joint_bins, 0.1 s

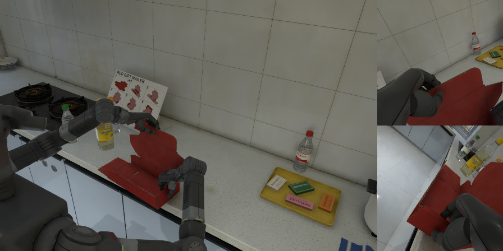R joints 58 34 -36 85 87 -85 -50, 531 -157 848, 2 9 -100, 12 99 9, 5, tips 15 32 124, 16 58 124, 7 46 59, -10 43 56, -22 41 52. L joints 81 16 -50 92 45 -72 50, 609 -39 1050, 20 -42 -89, -92 24 -32, 0, tips 18 -60 115, 22 -70 125, 4 -67 124, -12 -64 121, -28 -81 110. Torso joints 217. Base. Camera -221 -642 1702, 76 40 -51, 49 -87 4

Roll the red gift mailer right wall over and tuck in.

128 128 128 128 128 128 128 9 128 129 128 128 128 128 128 128 129 128 128 128 128 128 128 128 128 128 128 128 128 128 0 128 128 128 128 128 128 128 128 128 128 128 128 128 128 128 128 128 128 128
